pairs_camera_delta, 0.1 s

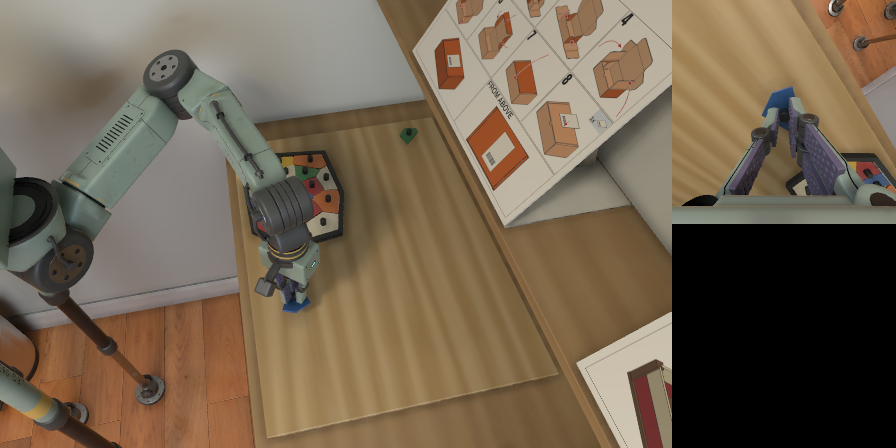R -74 123 885, 0 61 80, -88 -37 29, 11. Base. Camera 859, 0 -61 -80

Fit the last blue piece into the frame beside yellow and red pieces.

position x=-17 y=-47 z=+36 rotation rx=+0.3 ry=-0.3 rz=+0.2 grip=-3 | base forward=+0 left=+0 turn_left=+0.0
